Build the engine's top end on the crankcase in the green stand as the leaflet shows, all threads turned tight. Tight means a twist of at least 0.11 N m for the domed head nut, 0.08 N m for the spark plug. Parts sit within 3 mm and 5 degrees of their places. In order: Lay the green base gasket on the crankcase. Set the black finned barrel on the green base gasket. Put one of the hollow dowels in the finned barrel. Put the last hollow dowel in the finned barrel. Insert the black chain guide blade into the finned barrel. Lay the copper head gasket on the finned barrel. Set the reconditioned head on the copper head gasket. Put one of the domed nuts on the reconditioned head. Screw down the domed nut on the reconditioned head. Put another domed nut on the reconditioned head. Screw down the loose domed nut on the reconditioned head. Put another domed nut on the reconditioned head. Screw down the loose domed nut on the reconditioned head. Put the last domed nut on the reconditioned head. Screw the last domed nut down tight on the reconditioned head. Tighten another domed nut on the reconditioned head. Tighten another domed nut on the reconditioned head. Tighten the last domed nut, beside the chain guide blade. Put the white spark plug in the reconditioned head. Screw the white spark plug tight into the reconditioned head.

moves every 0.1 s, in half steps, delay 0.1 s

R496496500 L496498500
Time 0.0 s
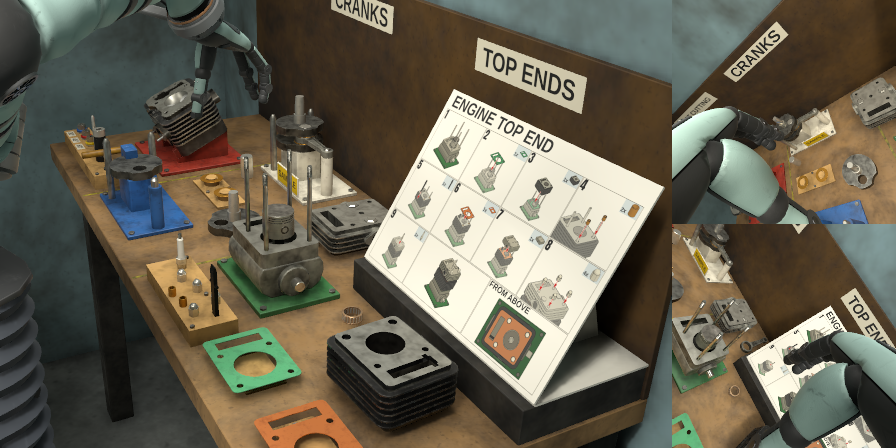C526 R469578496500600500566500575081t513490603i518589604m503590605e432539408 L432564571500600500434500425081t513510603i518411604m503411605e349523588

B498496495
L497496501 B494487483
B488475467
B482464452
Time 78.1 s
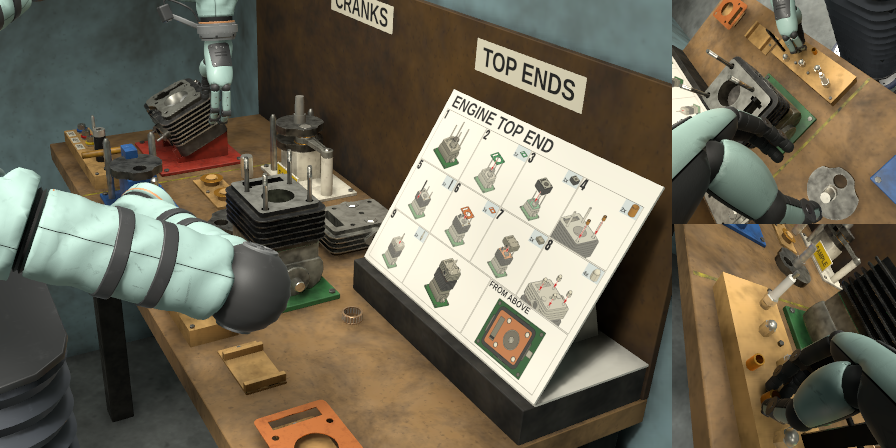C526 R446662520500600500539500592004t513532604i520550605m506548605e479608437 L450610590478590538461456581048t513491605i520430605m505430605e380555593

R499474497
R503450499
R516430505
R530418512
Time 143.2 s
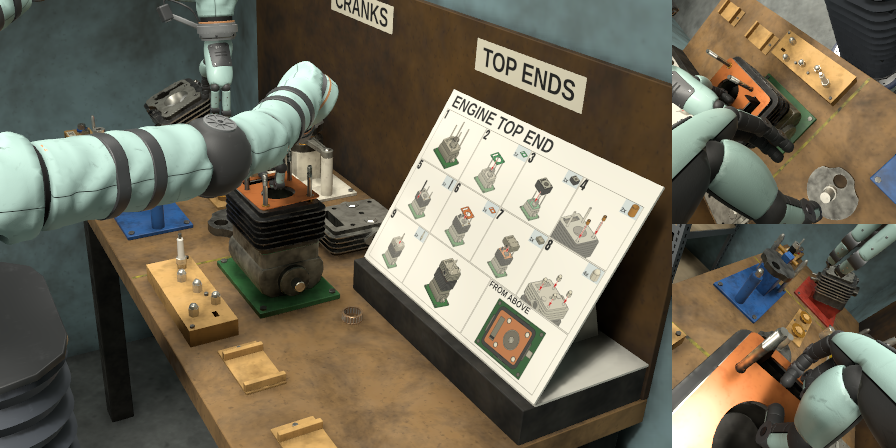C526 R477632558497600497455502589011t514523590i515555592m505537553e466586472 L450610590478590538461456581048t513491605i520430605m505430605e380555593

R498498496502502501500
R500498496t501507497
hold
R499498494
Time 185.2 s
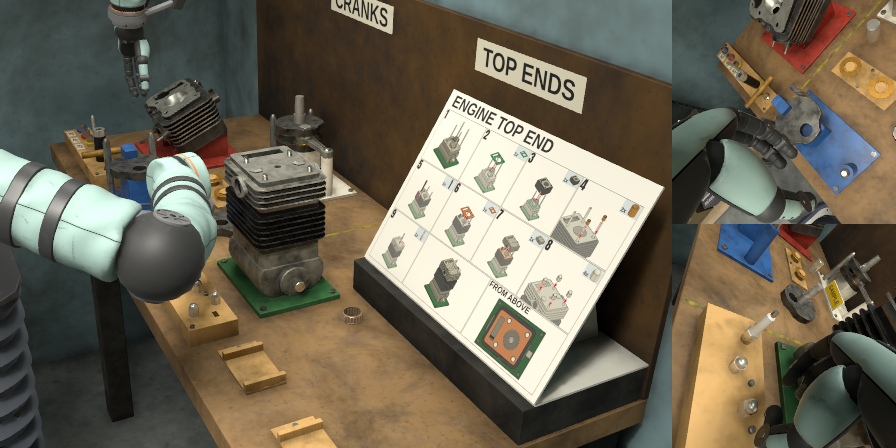C526 R451654532500600500515500599013t514521591i514557591m505537562e457599436 L419606601519591462542458419032t513484605i520439605m505438605e352541623

R497498501
hold
hold
R499512497
R499530497500502500500
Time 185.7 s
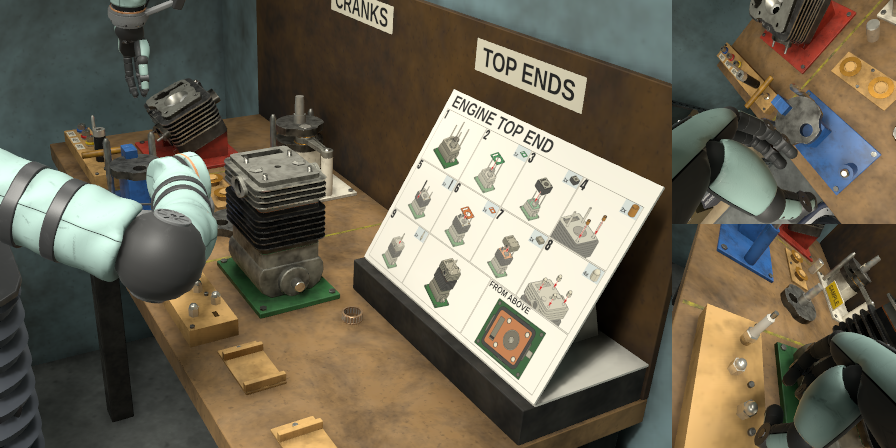C526 R451654532500600500515500599013t514522591i514557591m505537562e457599436 L419606601519591462542458419032t513484605i520439605m505438605e352541623

R498538496
R498540496500502500500
R497534498
R498526499
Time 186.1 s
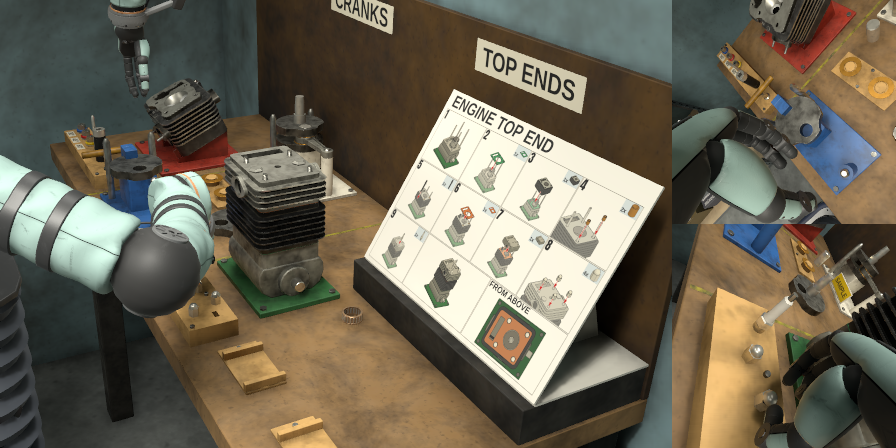C526 R450662532499600500517500599013t514522591i514557591m505537562e455604436 L419606601519591462542458419032t513484605i520439605m505438605e352541623

R498514499
hold
hold
Rt500503500i500498500
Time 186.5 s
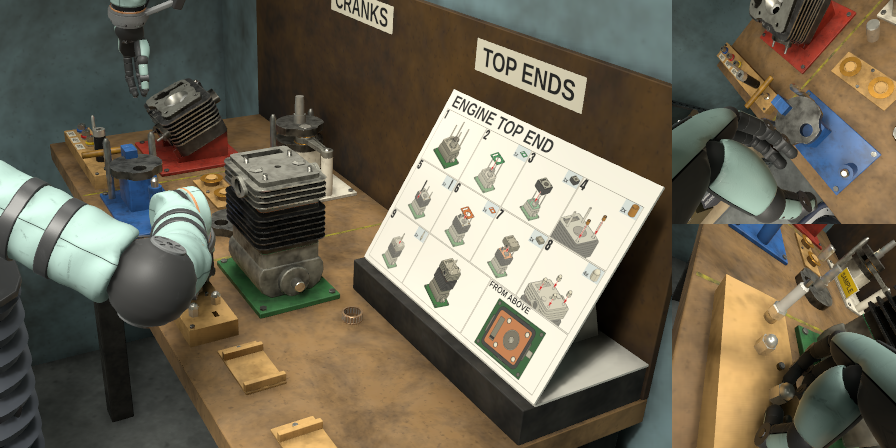C526 R451666532500600500517500599013t514522591i514557591m505537562e454607437 L419606601519591462542458419032t513484605i520439605m505438605e352541623

Rt501505500i501495500
hold
Ri500495500
Ri500495500
Rt500501500i500495500
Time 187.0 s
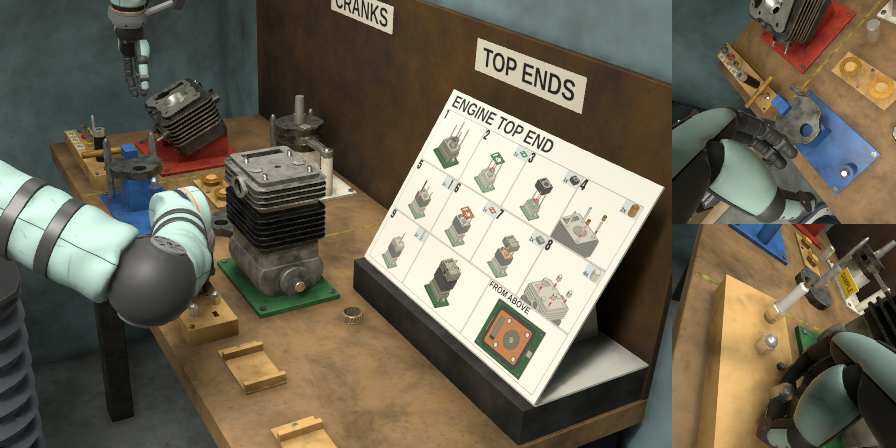C526 R451666532500600500517500599006t515526591i515552591m505537562e454607437 L419606601519591462542458419032t513484605i520439605m505438605e352541623

Rt499498499i500499499
Rt500501498i501498498m500500499
Rt501504497i501497497m500500497
Ri501497498
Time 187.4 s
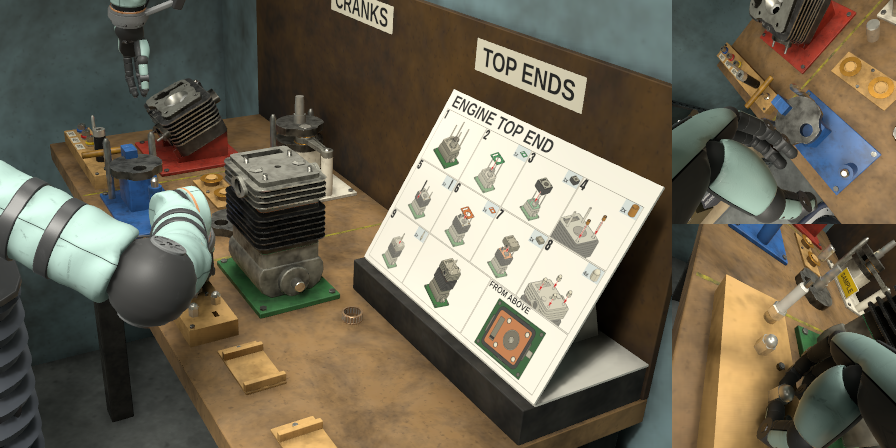C526 R451666532500600500517500599006t514525590i515550591m505537562e454607437 L419606601519591462542458419032t513484605i520439605m505438605e352541623

Rt500505499i500496499m500500497
Rm500500497
hold
R498492499t501505499i501495498m500500497
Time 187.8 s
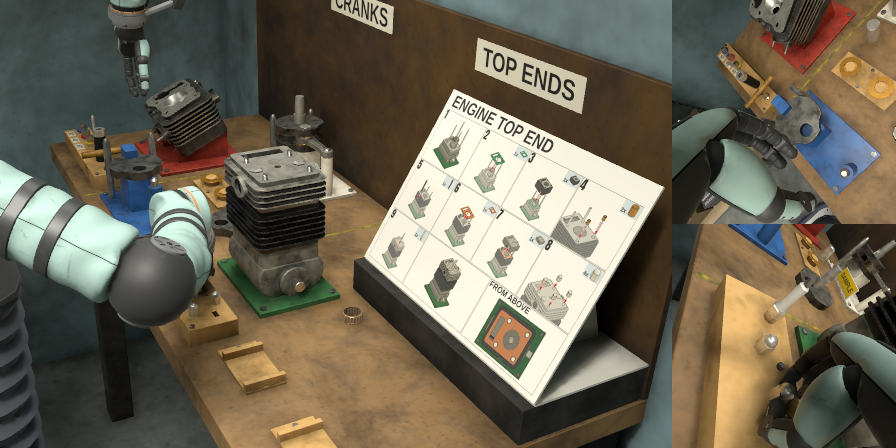C526 R451666532500600500517500599004t515527590i515550591m505537558e454607437 L419606601519591462542458419032t513484605i520439605m505438605e352541623

R500472500i501494498
R502448501500496500500
R510422504500486500500m500500498
R518402505500476500500
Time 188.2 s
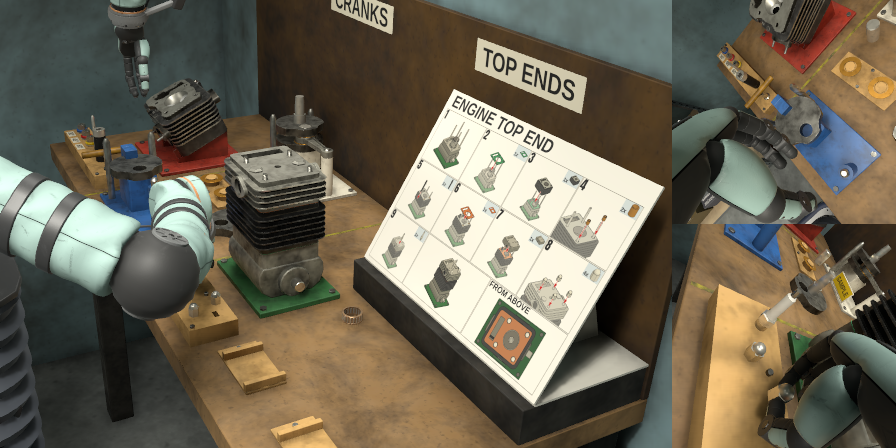C526 R451658532500600500514500599004t515527590i515549592m505537555e457599437 L419606601519591462542458419032t513484605i520439605m505438605e352541623

R522394507500470500500
R523392508500468500500m500501499
R523392508500468500500
R523394508500468500500
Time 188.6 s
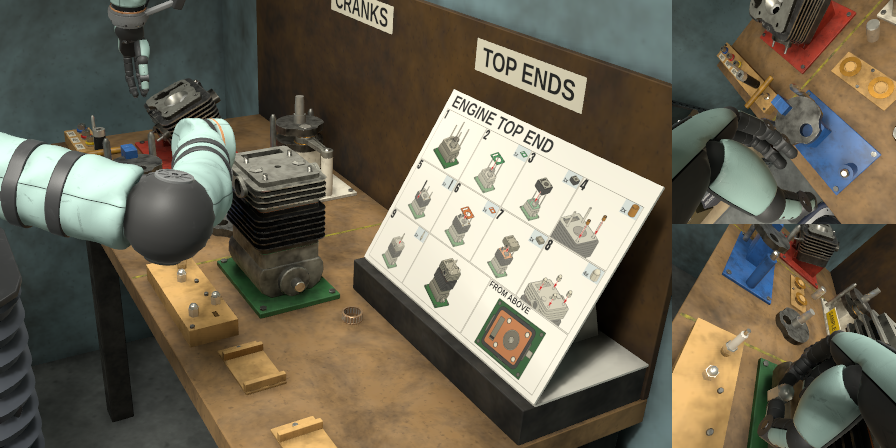C526 R456639533500600500495500600004t515527591i515549592m505537553e460586437 L419606601519591462542458419032t513484605i520439605m505438605e352541623

R529396511500468500500
R539402513499468502500
R559428518499468502500
R580452527500466500500
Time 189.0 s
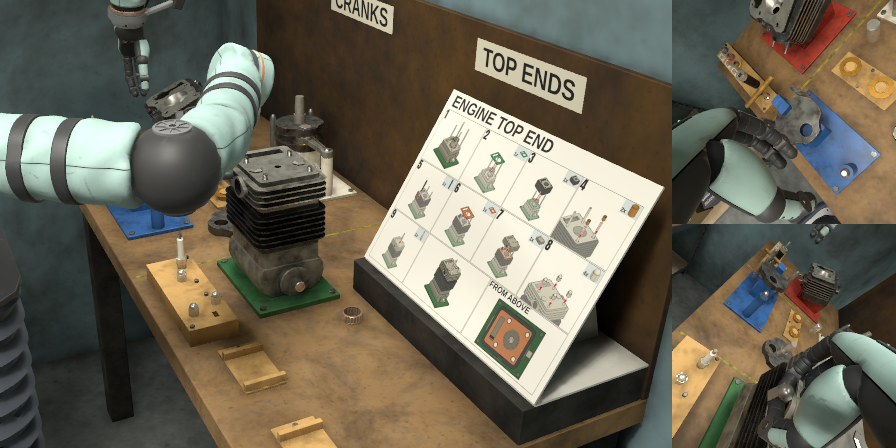C526 R463616536500600500470500596004t515527591i515549592m505538553e462576442 L419606601519591462542458419032t513484605i520439605m505438605e352541623

R593474533500468500500
R597492533500470500500
R586504528501474498500
R570514523500478496500
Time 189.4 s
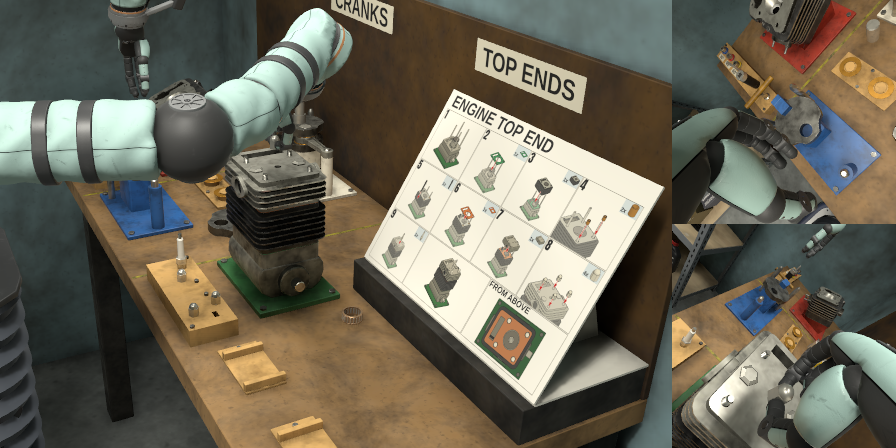C526 R483610543499600500447499585004t515527591i515549592m505538553e462576462 L419606602519591462542458419032t513484605i520439605m505438605e352541623

R539526513498486496500e473514592
R509534501e485528543
R499526497
hold
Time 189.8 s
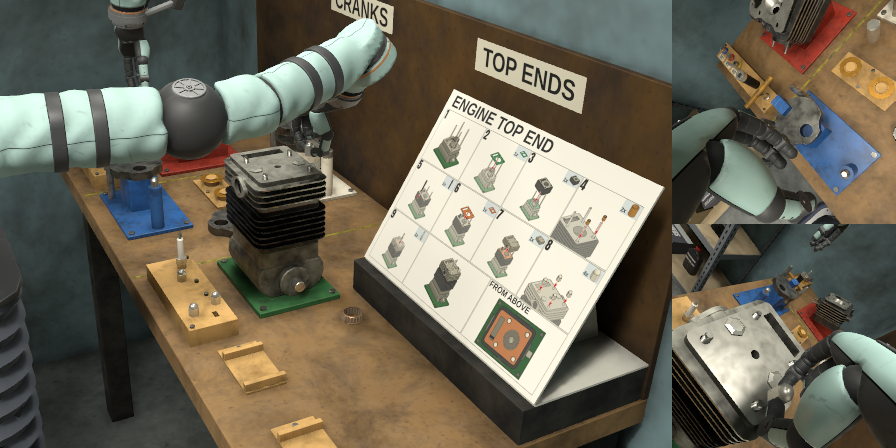C526 R493616546500600500438500579004t515527591i515549592m505538553e458579480 L419606602519591462542458419032t513484605i520439605m505438605e352541623

hold
hold
hold
hold
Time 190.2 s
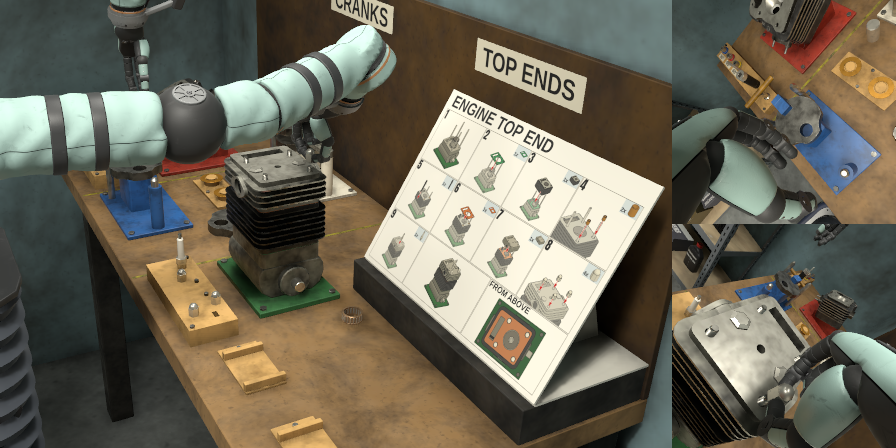C526 R494617546500600499438501579004t515527591i515549592m505538553e458579480 L419606601519591462542458419032t513484605i520439605m505438605e352541623

R496496495
R494498494
hold
hold
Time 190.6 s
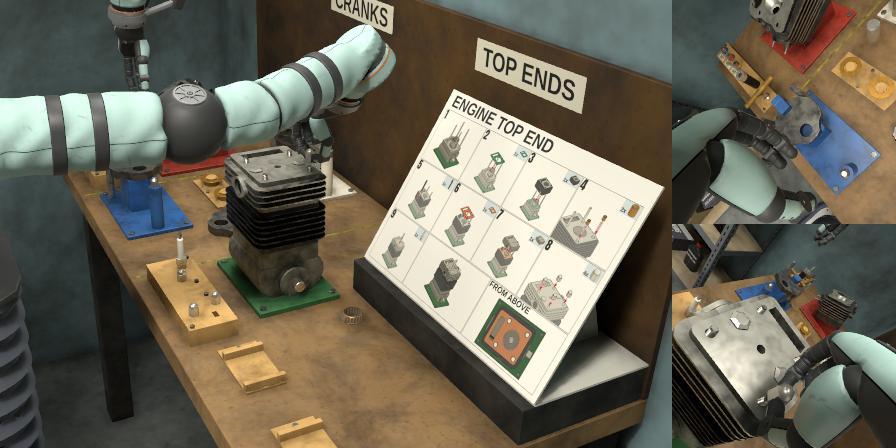C526 R493617546500600499438501579004t515527591i515549592m505538553e458579479 L419606602519591462542458419032t513484605i520439605m505438605e352541623

hold
R497504498502500501500
R496512500
R497512498503500499500
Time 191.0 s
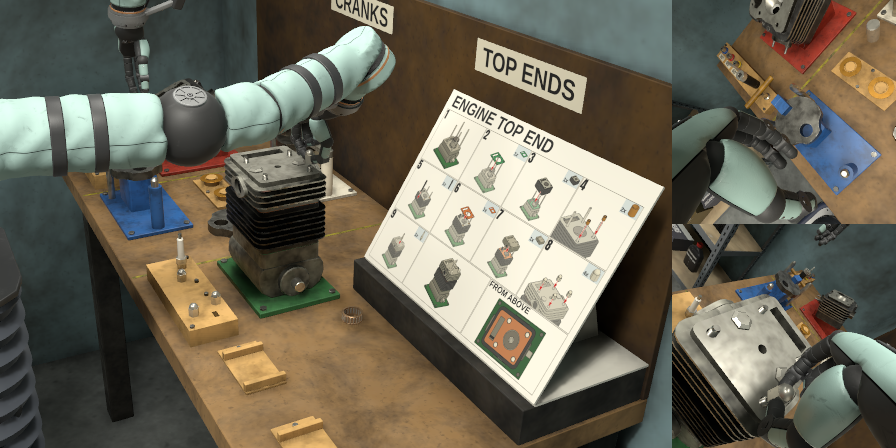C526 R493617546500600500438500579004t515527591i515549592m505538553e458580479 L419606602519591462542458419032t513484605i520439605m505438605e352541623

R497506498
R495502497
hold
hold
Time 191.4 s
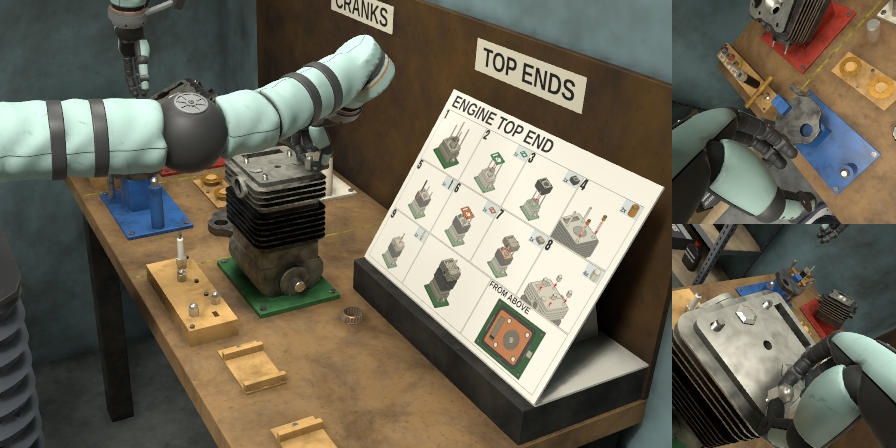C526 R493620546500600501438499579004t515526591i515549592m505538553e458581478 L419606602519591462542458419032t513484605i520439605m505438605e352541623

R499498497500544500500t500507497i501494496
R499498494497588501500t501509496i502491495
R498498492500604500500t501510496
R497500493502610501500
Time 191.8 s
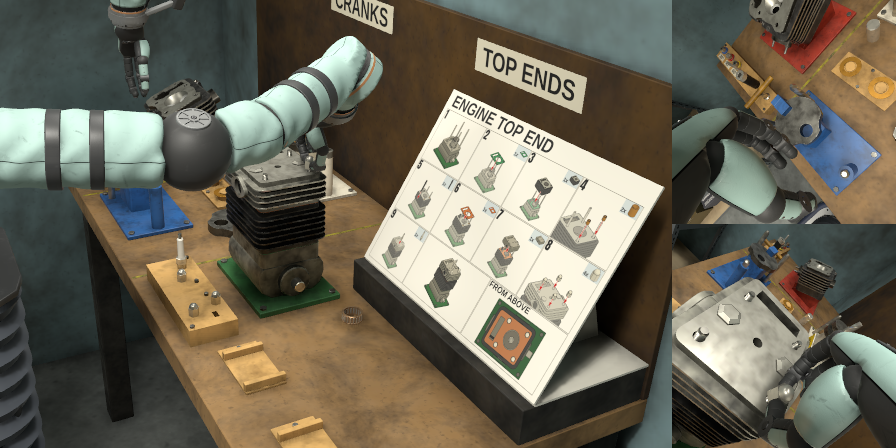C526 R494620546500600499467501594004t515526590i515549592m505538553e461583466 L419606602519591462542458419032t513484605i520439605m505438605e352541623

R497500493502610501500
R494500494502608501500
R493498496500610500500
R495498497500610500500
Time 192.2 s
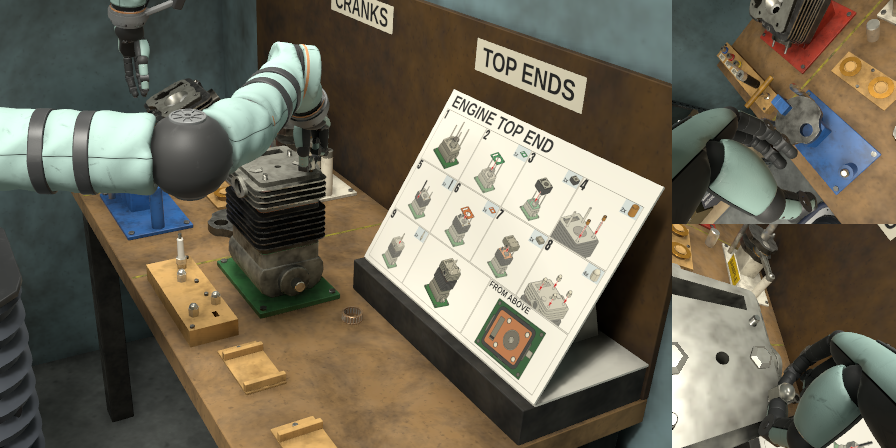C526 R494620545499600500547500588004t515527590i516550592m505538553e463577454 L419606601519591462542458419032t513484605i520439605m505438605e352541623

R495498497501610498500
R495498497501610498500
R495498497498610499500e485466592
R494498498498610499500
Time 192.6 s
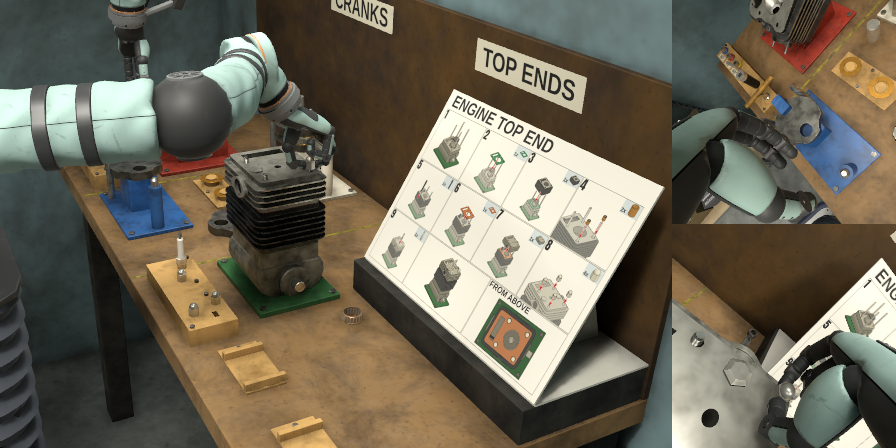C526 R493620545499600501597501524004t515528590i516550592m505538553e462569464 L419606601519591462542458419032t513484605i520439605m505438605e352541623

R496498500498610499500
R496496500498600499500t501506497i501491495
R497496498498526499500t500503499i500497498
R499498497500442500500t500499500i500501500
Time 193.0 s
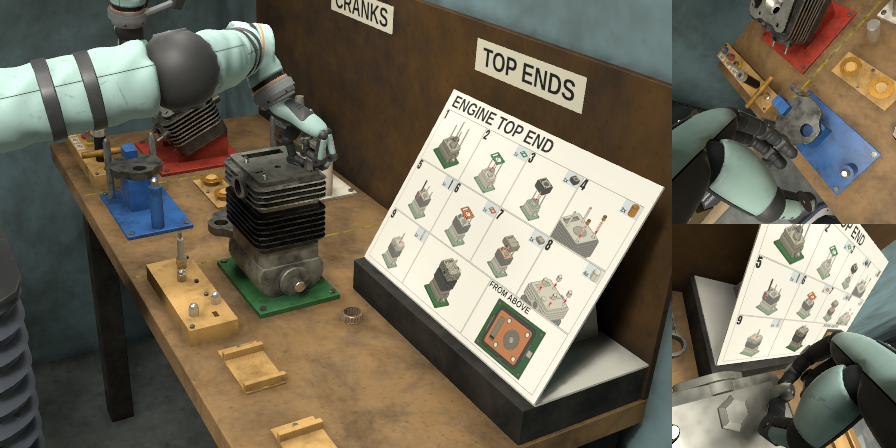C526 R493620545500600501585501447004t515528590i516550592m505538553e455564484 L419606602519591462542458419032t513484605i520439605m505438605e352541623

R500498496500400500500i500501500
R502496497501392498500t500498500i500502500
R501496498501390498500t500497500i500502500
R500496500500390500500t499496500i500503500e511532422
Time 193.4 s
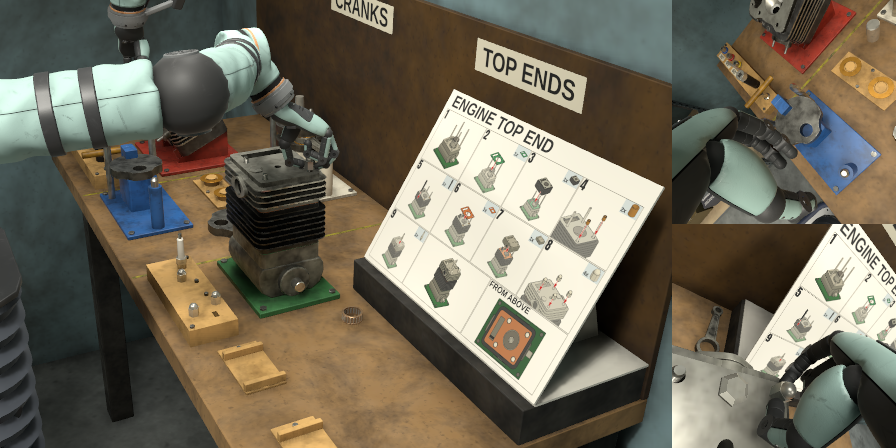C526 R493620545499600500600500505006t515526590i516552592m505538553e461568469 L419606601519591462542458419032t513484605i520439605m505438605e352541623

R501496503500390500500i500503500
R502498501503390499500t500499500m500500501
R501498498503392499500i499501499m500499505
R500496500502390501500t500502500i499497499m500499509
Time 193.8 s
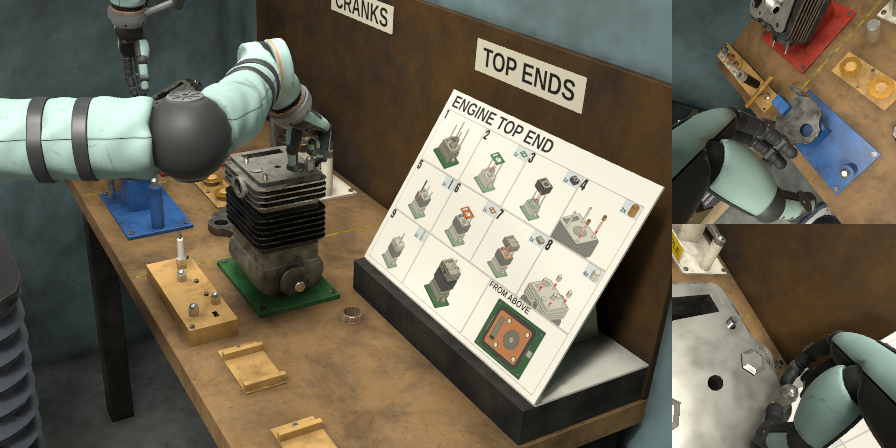C526 R493620545500600499563501578012t515523590i516556592m505538553e463575454 L419606602519591462542458419032t513484605i520439605m505438605e352541623

R499496502502390501500t500505500i500495499
R498496503503390499500i500495500
R498496503501392498500i501496500
R496496502501400498500t500499500i500499500
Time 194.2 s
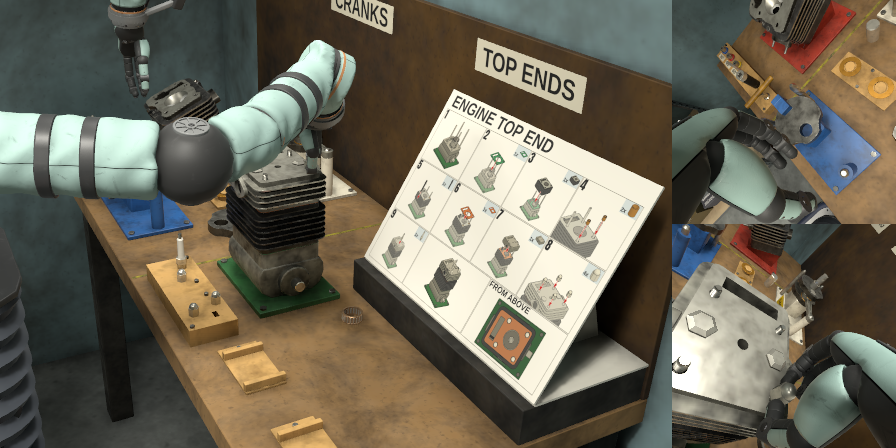C526 R494620546500600500485500599005t515526590i515552591m505537562e462583461 L419606601519591462542458419032t513484605i520439605m505438605e352541623

R496496500500466500500t500500499i501498499
R495498497498550499500t500504497i501495497m500500498
R497498493498596499500t500508496i501492496m500500497
R498496492500608500500i501494497
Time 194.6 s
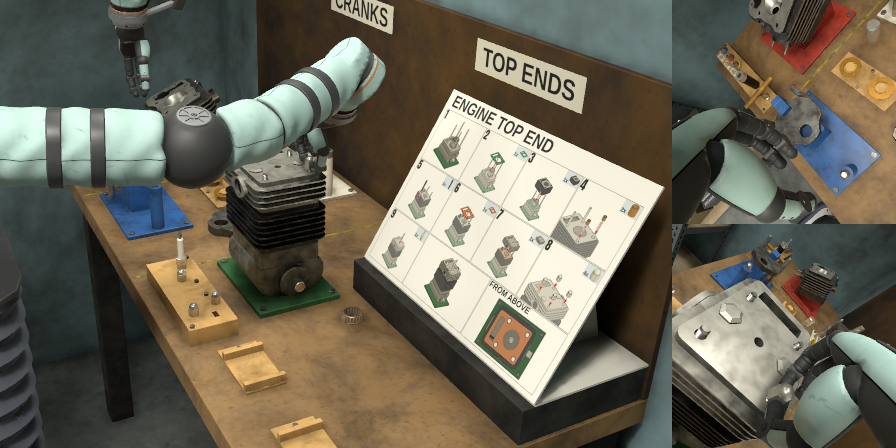C526 R494620546500600500473500596004t515526590i516549590m505537561e462583462 L419606602519591462542458419032t513484605i520439605m505438605e352541623

R497496493500610500500t501509497i501492497m500500497
R496496495501608498500e502448471
R496496495501608498500i501491496m500500497
R495498497502610501500i502491495
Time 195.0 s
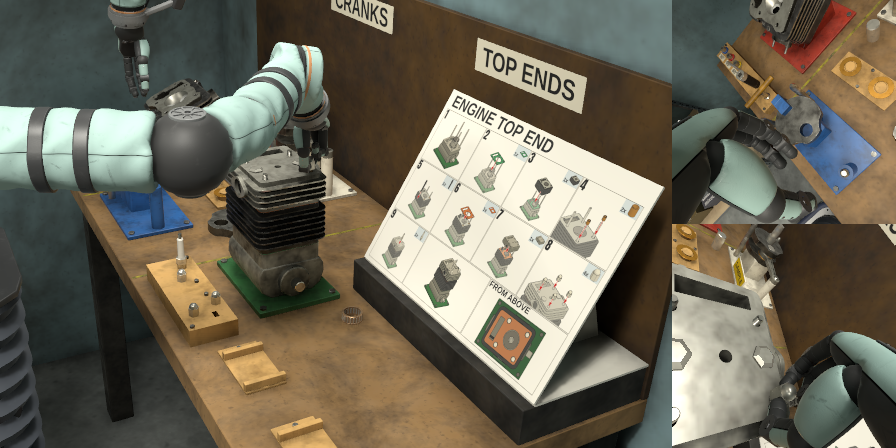C526 R494620545500600500544500590003t514527590i515550591m505537558e463576454 L419606601519591462542458419032t513484605i520439605m505438605e352541623

R495498497500610500500m500500497
R495496497498610499500t501507497
R495496497498610499500
R495496497498610499500m500501498
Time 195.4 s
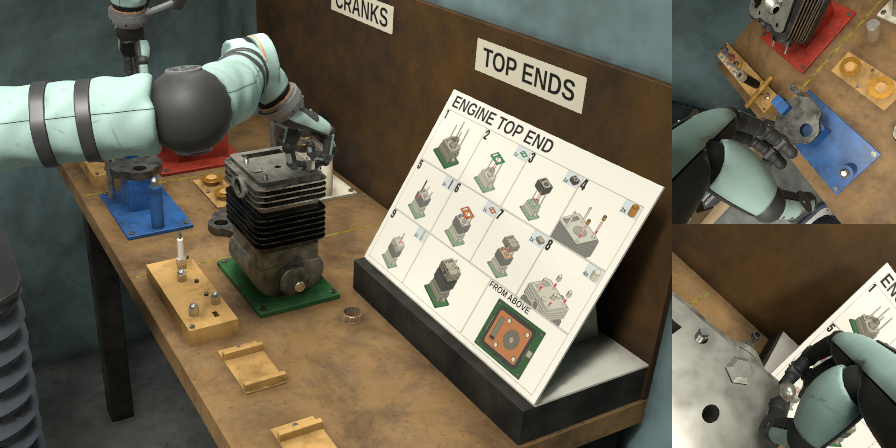C526 R493620545499600501596501528003t515528590i516550591m505537555e462568463 L419606601519591462542458419032t513484605i520439605m505438605e352541623

R496496500498610499500
R496494500497606498500t501506497i501491496
R497494498498542496500t500503499i500496499m500500501
R498494499499454497500t499500500i500501500m500499501
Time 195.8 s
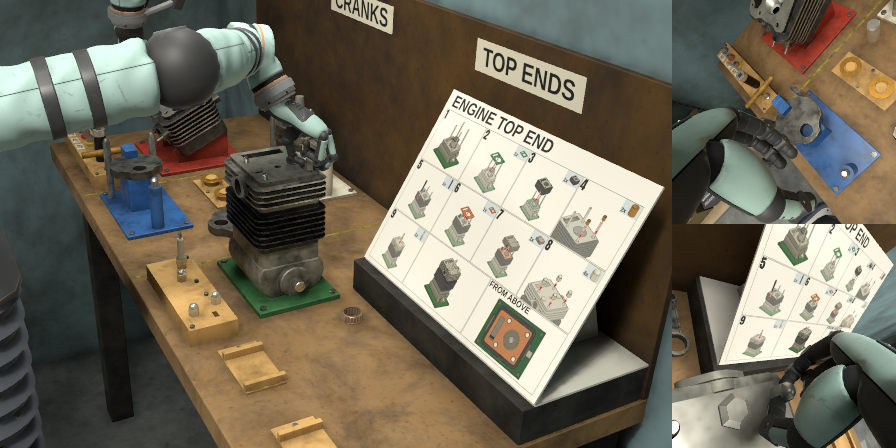C526 R493620545499600501586502448004t515528590i516550591m505538553e455563484 L419606602519591462542458419032t513484605i520439605m505438605e352541623

R500496496500406500500t500499500
R502496497500392500500t500498500i500502499e528522407
R501496498501390498500t500497500
R500496500501390498500t500496501i500503500
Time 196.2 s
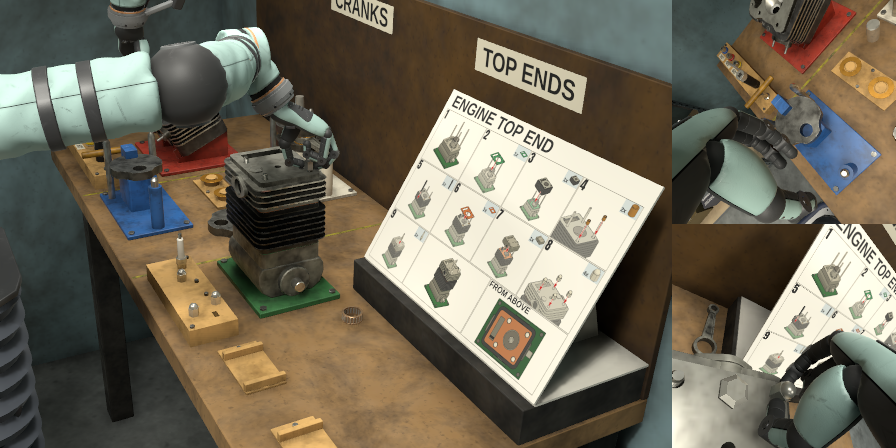C526 R493620545499600501600501501006t515526590i515552592m505537554e460565470 L419606601519591462542458419032t513484605i520439605m505438605e352541623

R502496501500392500500t500497500
R502498501500392500500t500499500i500502500m500500501
R501498498502390501500m500500504
R501496498502392501500i499499500m500500508
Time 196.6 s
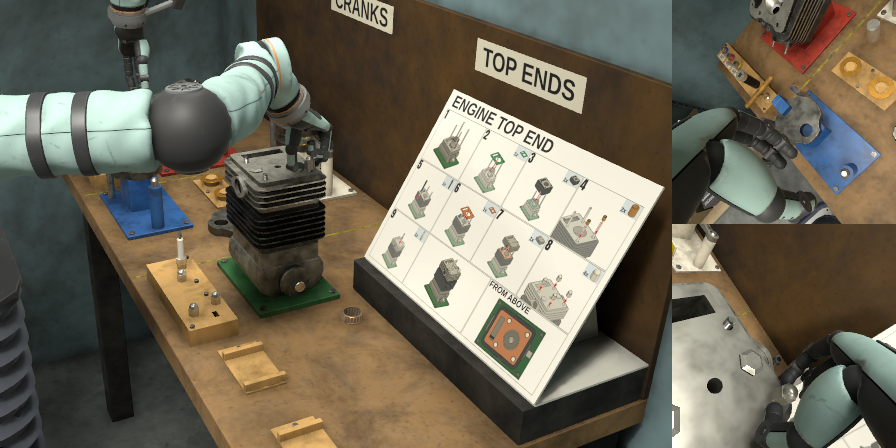C526 R493620545500600499566501575010t515523590i515555591m505537554e463573455 L419606602519591462542458419032t513484605i520439605m505438605e352541623

R502496501503392499500t500505500i500495500m500500507
R500498504503390499500
R496498502500390500500i501495500
R496498502500394500500t500499500i500499500
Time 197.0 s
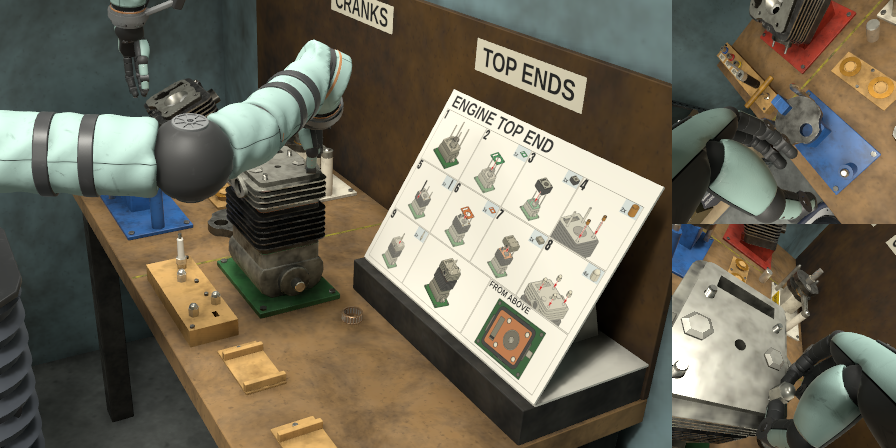C526 R494620546500600500489500599005t515526590i515552591m506537562e462582460 L419606601519591462542458419032t513484605i520439605m505438605e352541623

R494496501501450498500t500501498i500497498
R494496498498536499500t500505497i501494497m500500497
R497496493498590499500t500509496i501493496
R498496492500606500500e511478415
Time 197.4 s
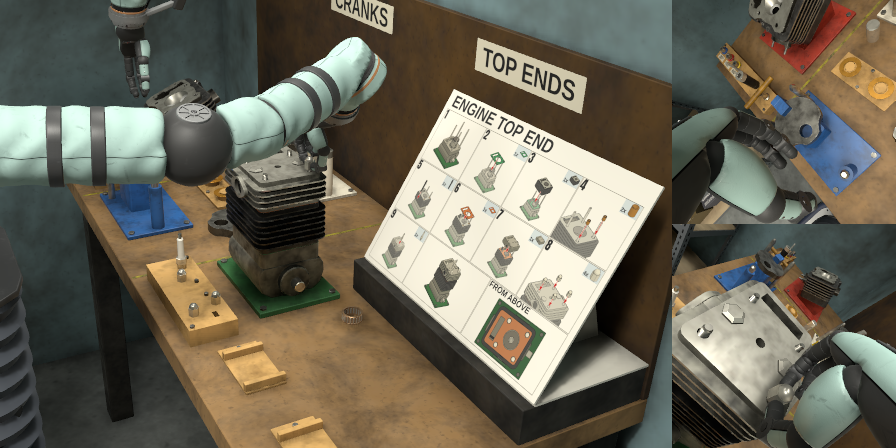C526 R493620546500600500460500592005t515525590i515549590m506537561e461582468 L419606602519591462542458419032t513484605i520439605m505438605e352541623

R497496493500610500500t501509497i501492497m500500497
R498498496500610500500i502491496
R498498496501608498500t502508497m500500497
R496498495501608498500t502508496m500500497
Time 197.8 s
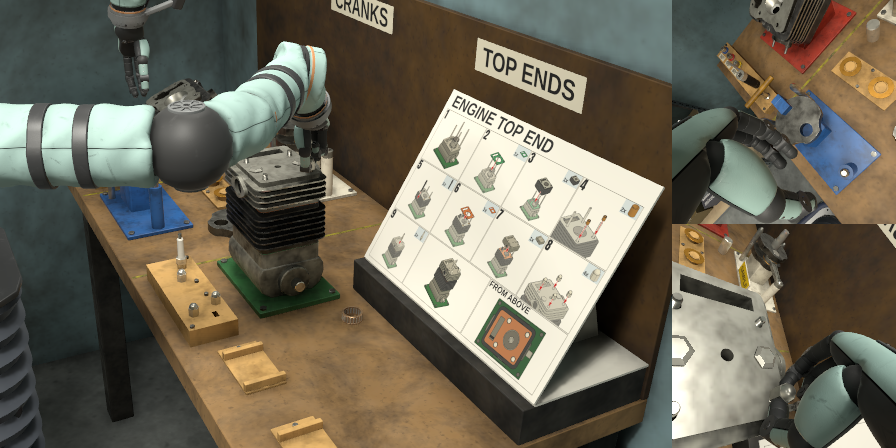C526 R494620545499600500540501592004t514527590i515550591m506537557e463574454 L419606601519591462542458419032t513484605i520439605m505438605e352541623

R495498497500610500500
R495498497500610500500m500500498
R495496497498610499500
R497496498498610499500
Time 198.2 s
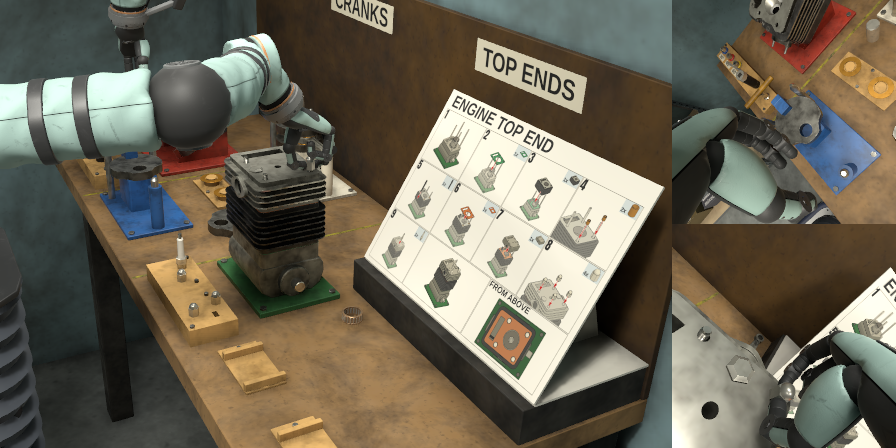C526 R493620545499600501595501532003t514528590i516550591m506537554e462566462 L419606601519591462542458419032t513484605i520439605m505438605e352541623

R496496500497610498500t501507497m500501499
R496496500497610498500
R496494500498584499500
R496494500499540497500
